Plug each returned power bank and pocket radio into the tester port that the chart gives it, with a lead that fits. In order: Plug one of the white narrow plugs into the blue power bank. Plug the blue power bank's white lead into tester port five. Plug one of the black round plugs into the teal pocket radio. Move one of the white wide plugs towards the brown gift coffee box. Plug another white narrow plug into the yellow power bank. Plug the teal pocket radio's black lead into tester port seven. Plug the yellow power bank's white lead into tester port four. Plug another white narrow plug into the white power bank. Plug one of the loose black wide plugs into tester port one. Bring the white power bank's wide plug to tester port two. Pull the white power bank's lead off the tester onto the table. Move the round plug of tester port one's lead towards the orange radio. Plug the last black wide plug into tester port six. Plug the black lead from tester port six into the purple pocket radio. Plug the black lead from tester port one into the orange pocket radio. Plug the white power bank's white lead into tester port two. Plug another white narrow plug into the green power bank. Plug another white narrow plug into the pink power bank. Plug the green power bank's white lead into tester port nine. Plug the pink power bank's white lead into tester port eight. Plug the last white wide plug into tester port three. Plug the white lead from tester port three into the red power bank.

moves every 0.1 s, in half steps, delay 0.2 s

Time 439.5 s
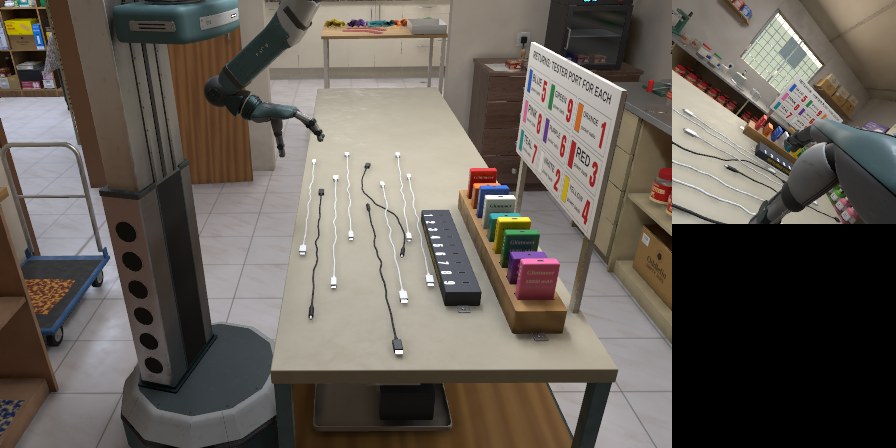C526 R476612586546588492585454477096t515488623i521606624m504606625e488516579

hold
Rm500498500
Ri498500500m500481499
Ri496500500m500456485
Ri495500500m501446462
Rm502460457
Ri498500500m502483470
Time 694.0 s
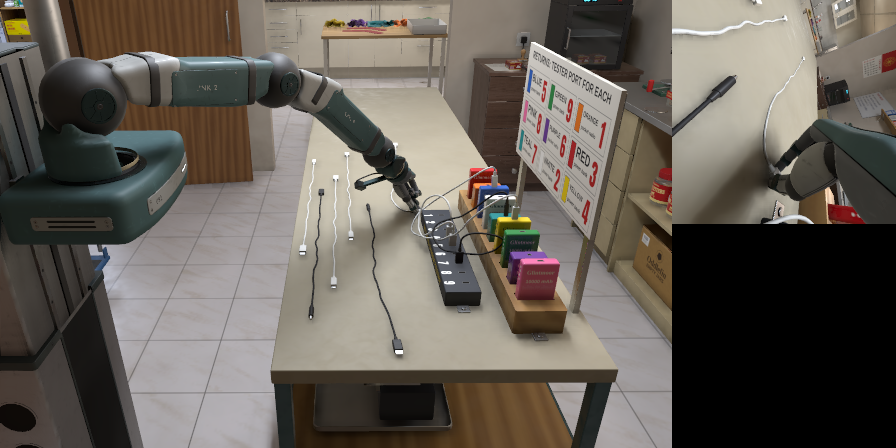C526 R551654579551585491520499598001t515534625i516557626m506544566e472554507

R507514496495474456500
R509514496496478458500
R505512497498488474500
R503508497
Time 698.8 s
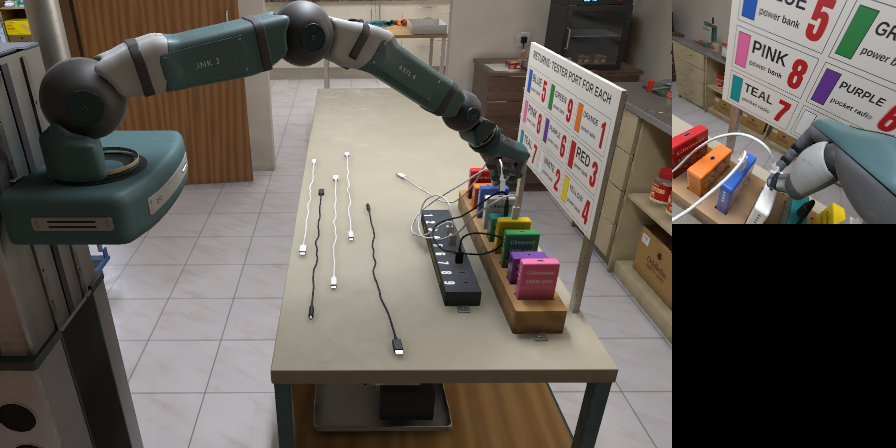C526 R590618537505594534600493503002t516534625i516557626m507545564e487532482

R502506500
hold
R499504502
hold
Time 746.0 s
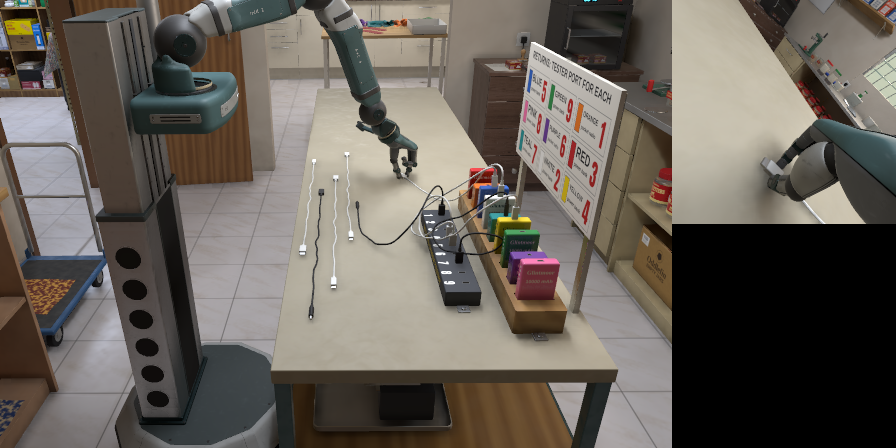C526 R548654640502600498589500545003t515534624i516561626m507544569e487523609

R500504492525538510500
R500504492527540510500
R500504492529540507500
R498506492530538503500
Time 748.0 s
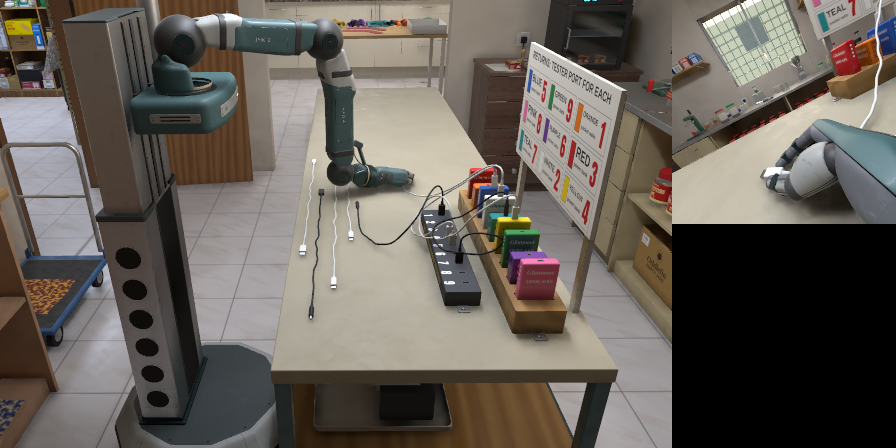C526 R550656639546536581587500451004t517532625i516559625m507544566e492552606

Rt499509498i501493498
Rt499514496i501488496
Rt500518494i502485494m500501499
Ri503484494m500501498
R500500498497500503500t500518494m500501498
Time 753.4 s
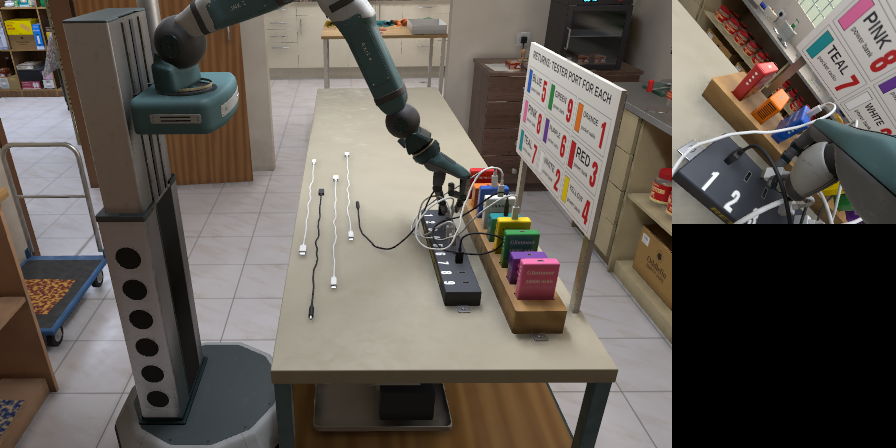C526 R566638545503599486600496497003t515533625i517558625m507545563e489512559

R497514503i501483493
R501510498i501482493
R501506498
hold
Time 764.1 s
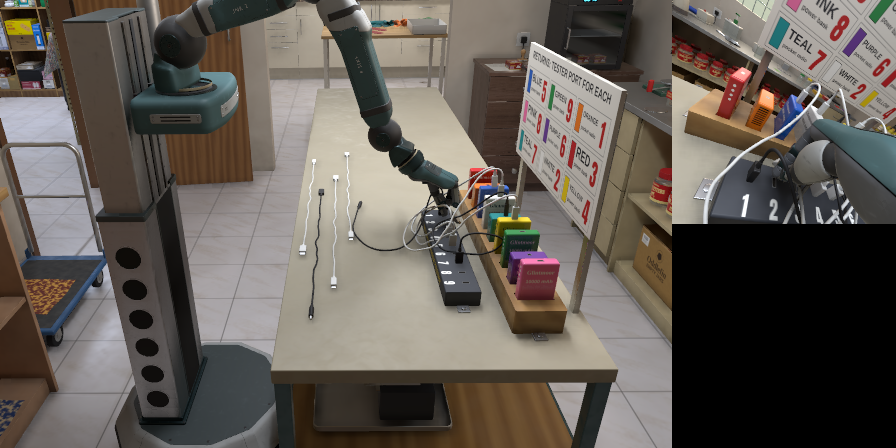C526 R563642551518598512592488462000t508550623i519545624m506545573e490515559

Ri502486493
Rm500500497
Rt509517494
Rm500500497
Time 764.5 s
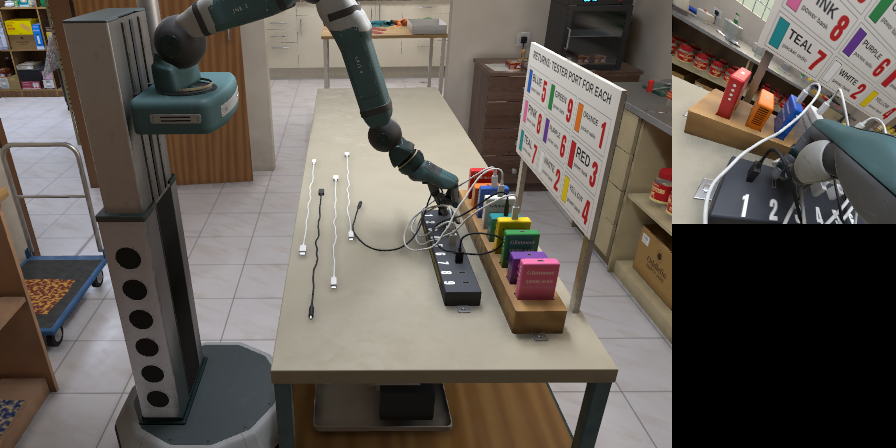C526 R563642551518598512592488462000t508551622i518542623m506546571e490515559

hold
Rm500500497
hold
Rm500500497
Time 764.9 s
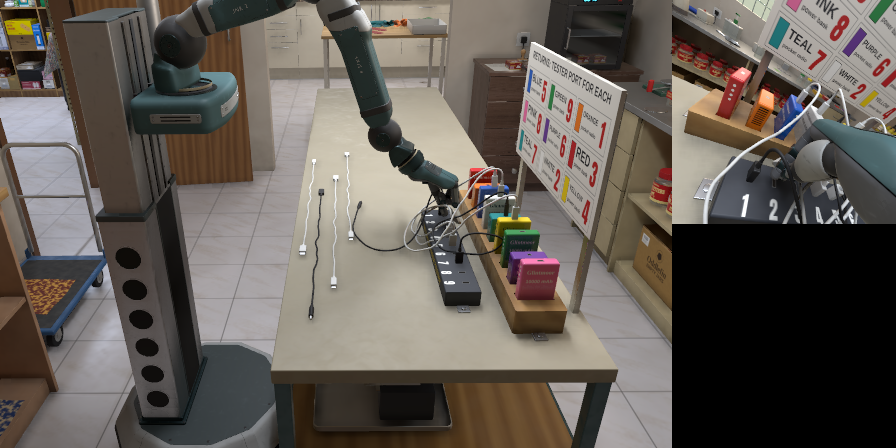C526 R563642551518598512592488462000t508550623i519542622m506547570e490515559

hold
hold
hold
hold
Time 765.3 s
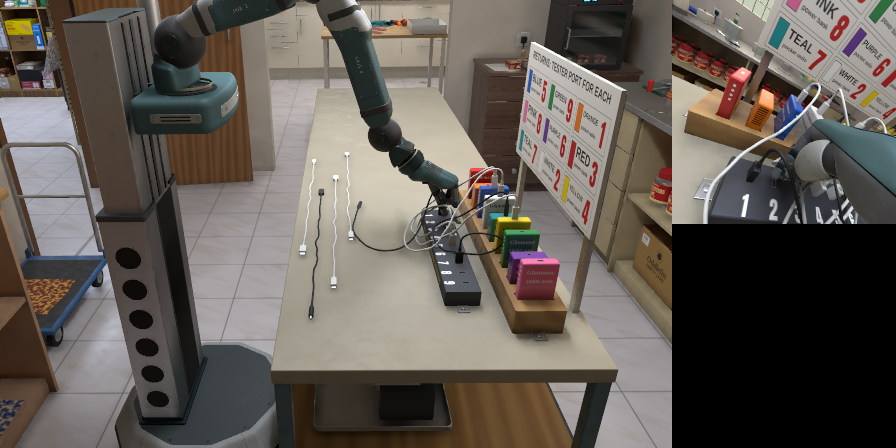C526 R563642551518598512592488462000t508550623i519542623m506548568e490515559

hold
hold
hold
hold
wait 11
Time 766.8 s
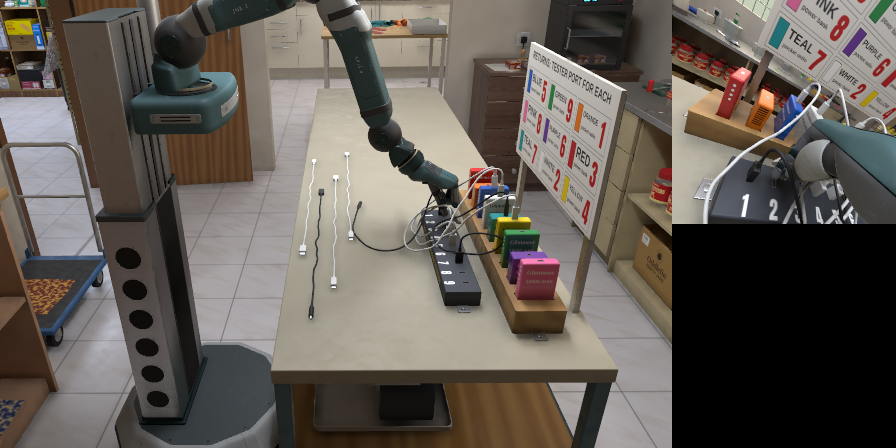C526 R563642551518598512592488462000t508550623i519542622m506548568e490515559

hold
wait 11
R500496500
R500472500501502504500
R500452500504502507500
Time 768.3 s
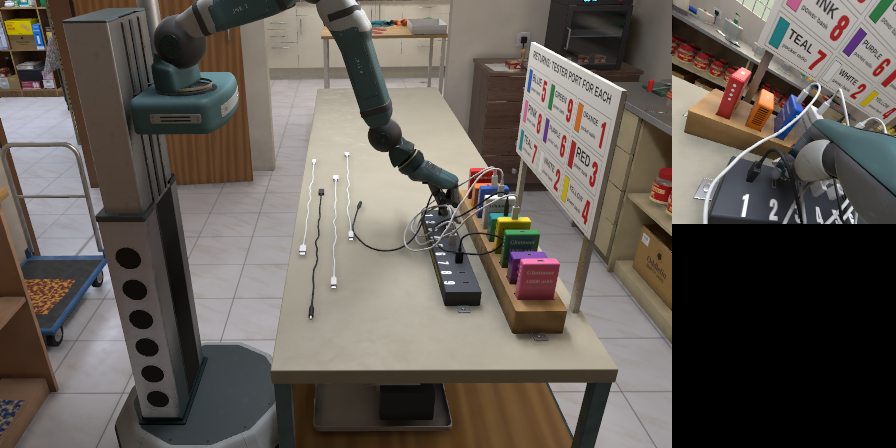C526 R563642551518598512592488462000t508550623i519542622m506548568e490515559

R500464498
hold
R500500500
hold
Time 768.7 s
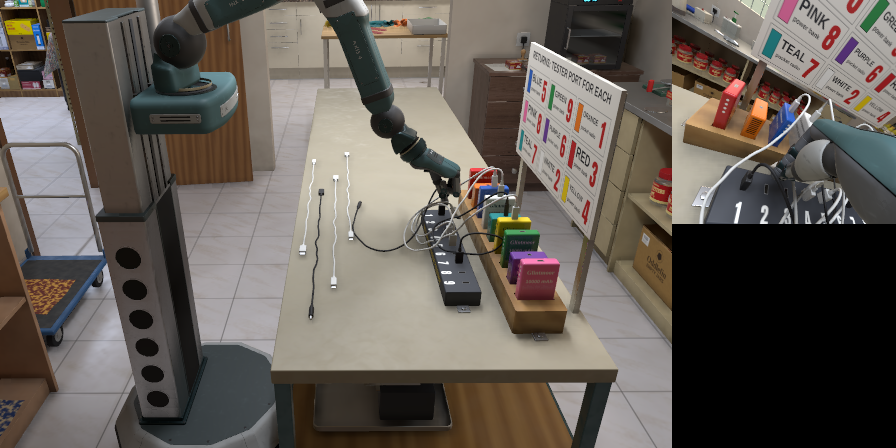C526 R563635551515598513592491461000t508550623i519542622m506548568e487509560

hold
hold
hold
hold
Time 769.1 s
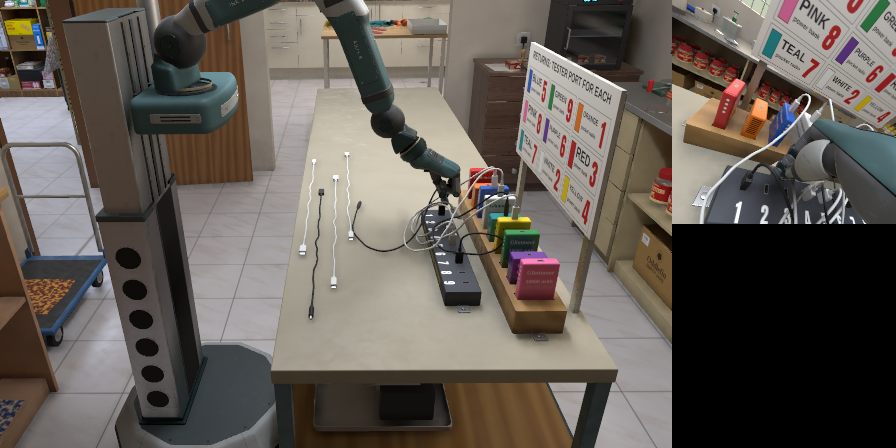C526 R563635551515598513592491461000t508550623i519542622m506548568e487509560

hold
hold
hold
hold
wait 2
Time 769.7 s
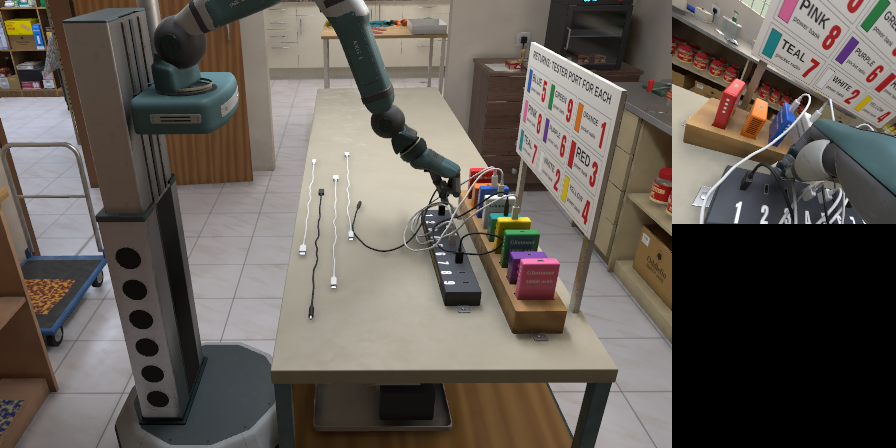C526 R563635551515598513592491461000t508550623i519542622m506548568e487509560

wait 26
R505474505492488508500t509515494i502489494
R513448509481474515500t508500500i499502500m500498500
R513438511480470517500t506483502i497519504m500496504
R511446510484472516500t506479502i496530504m500496506
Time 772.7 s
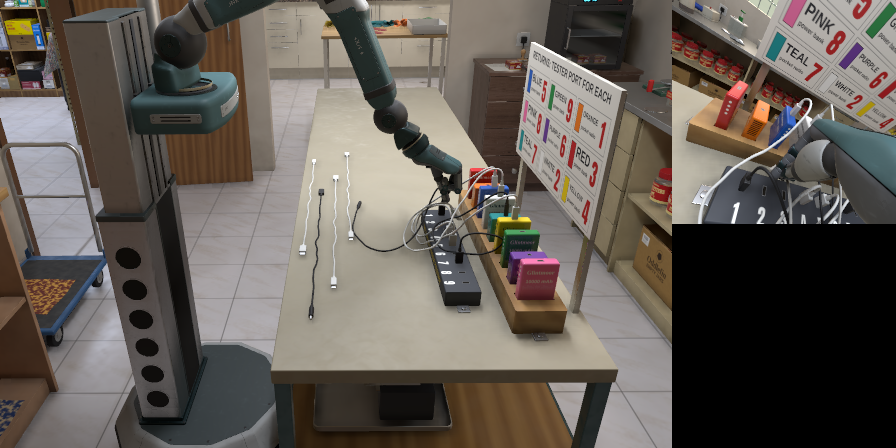C526 R564630552508599508595494471000t507550622i518542622m506548568e485505561

R508468506490482511500t506475502i497526503
Rt506483501
hold
R500498500500500500500
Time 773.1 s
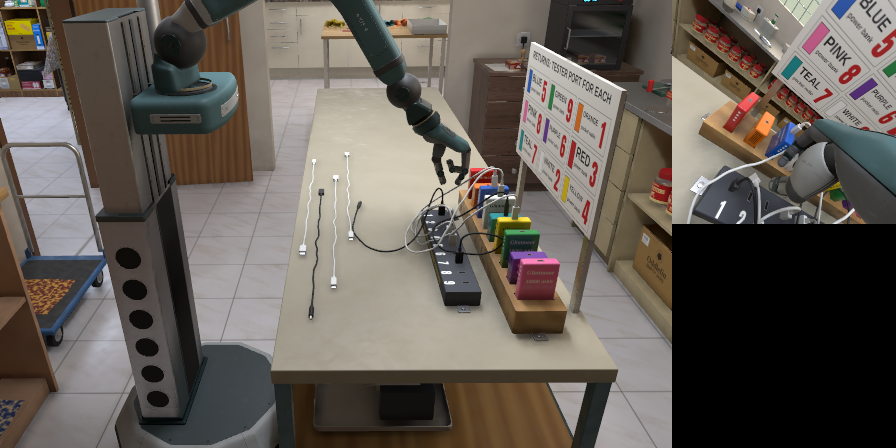C526 R565623553500600500599500484014t513527624i515568625m506544574e483501563

hold
hold
hold
R497518497503510479500i500501500
R492536494508518459500t500505499i500497499
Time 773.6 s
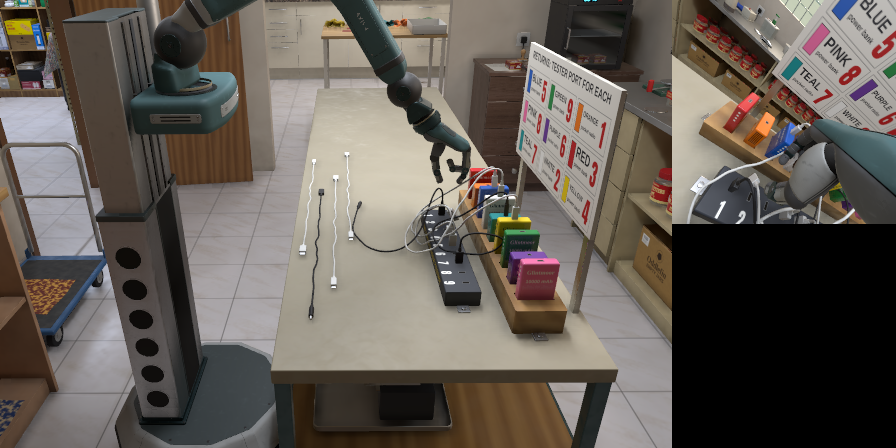C526 R565623553500600500599500484017t515524624i515569625m506544574e483500563

R488544493510520450500t500502500i500499500
R488546495510518450500t500506499i500495499m500500499
R493546496509514461500t501512497i501489497m501500497
R497544497507508471500t500498501i500502501m500500501
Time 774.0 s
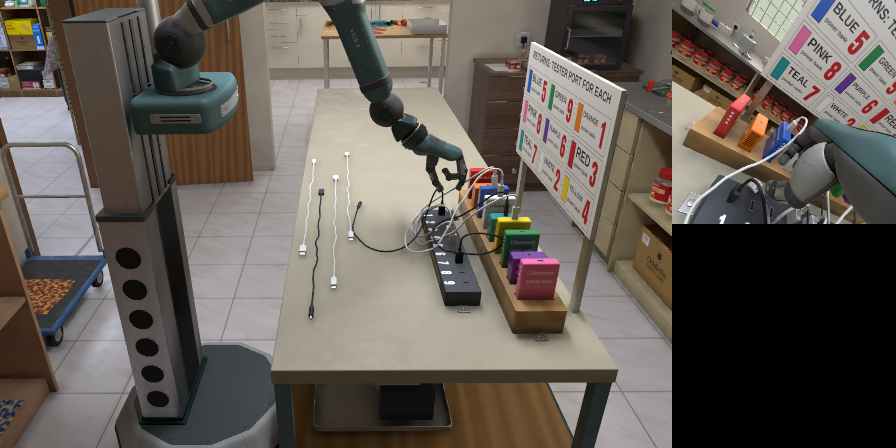C526 R565629552528596504592474472014t515527624i516568625m506544574e487509561

R502538500504504483500t500502500i500499501m500500501
R504532501t500491502i499506502m500500502
R506528500t500493501
R506526500t500492501
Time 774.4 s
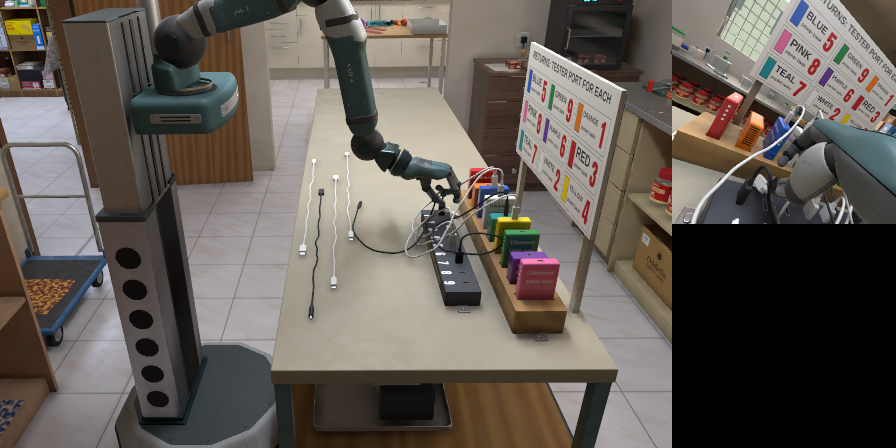C526 R565638552545589506585459465008t515531624i516565625m506544574e492519560

R506516500
R502506500
hold
Rt500500501
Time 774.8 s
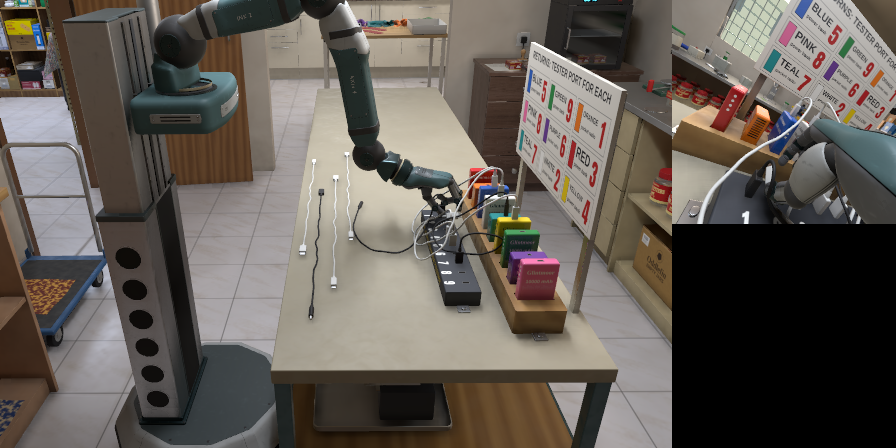C526 R567642552545589506585459466017t515523625i515568625m506544574e493523560

Rt500501500
hold
Rt500502500
R502502500
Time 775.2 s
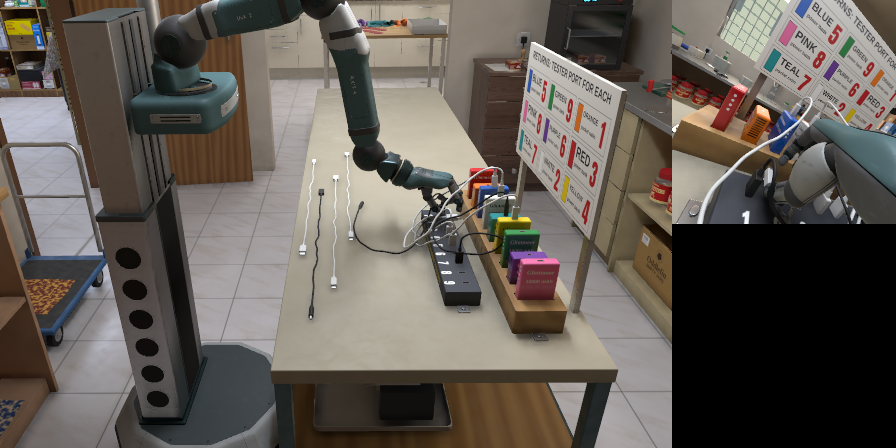C526 R566642552545589506585459466017t515523625i515568625m506544574e493523560

hold
Rt499501499
hold
hold
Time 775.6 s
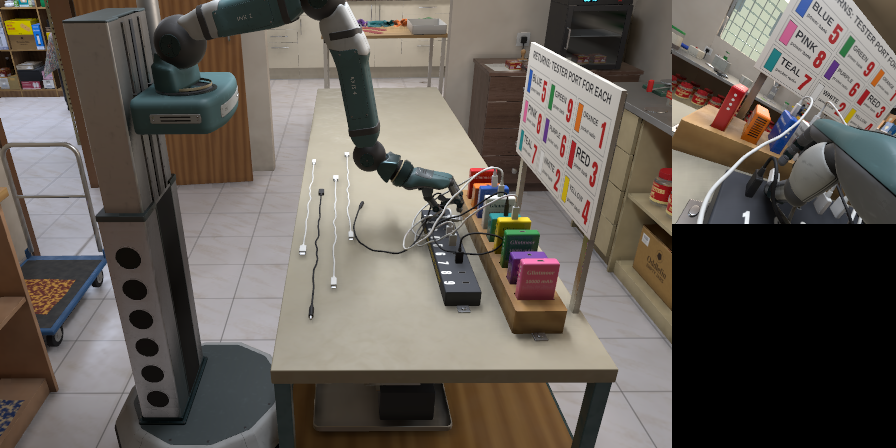C526 R567642552545589506585459466016t515525625i515568625m506544574e493523560

hold
hold
hold
R496482501t500496500i500504500
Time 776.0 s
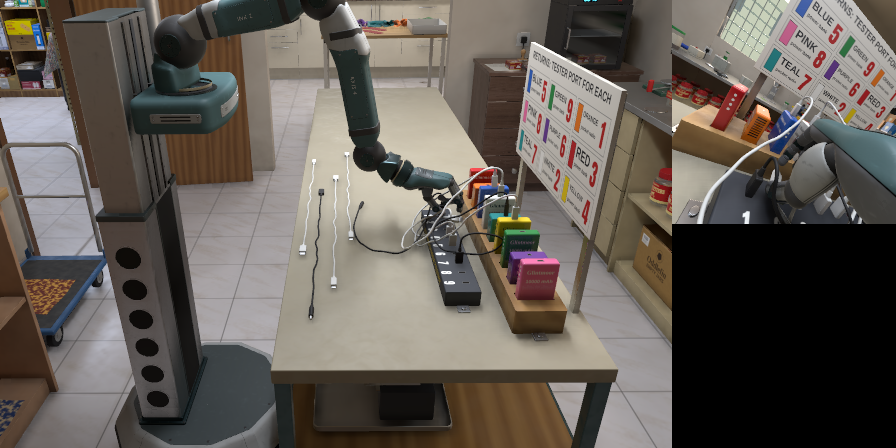C526 R567642552545589506585459466015t515526624i515568625m506544574e493523559

R493466504
R493458506
R493460506
R497476503500500500500
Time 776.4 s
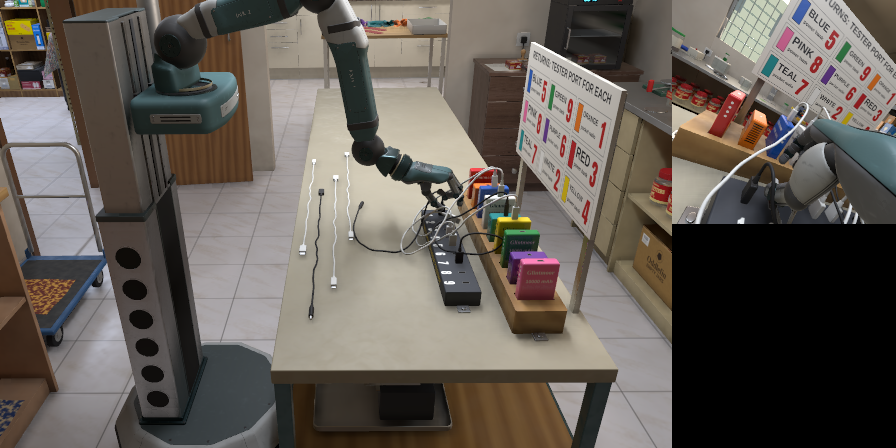C526 R565636552545589506585459466020t514522624i515571625m506544574e491518560

hold
hold
hold
hold
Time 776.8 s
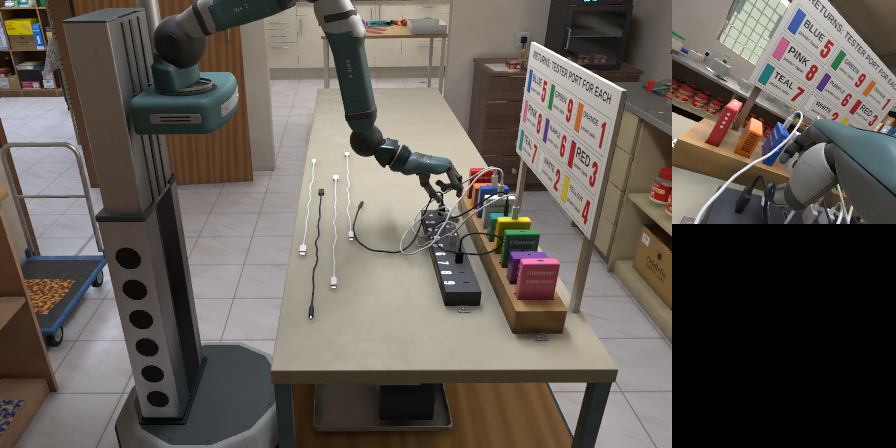C526 R565633553545589506585459466020t515522624i515571625m506544574e490515560

hold
R494474500t501504500i500495500
R483450498500500502500
R466448488505504511500i500495500
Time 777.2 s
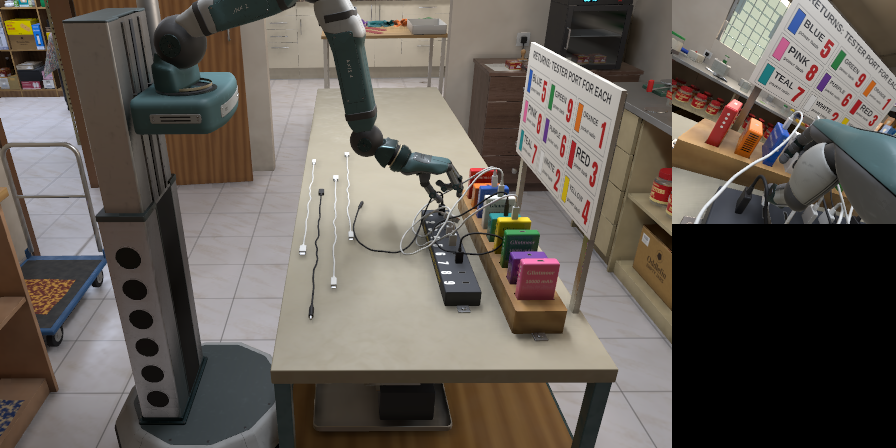C526 R565631553546589506585459466019t515523624i515570625m506544574e489513560

R451462475509510520500t500503501i500495500
R439480462513514528500t500503501i500495500
R431496455515518533500t500504500i500497500
R431506453517520535500i500497499
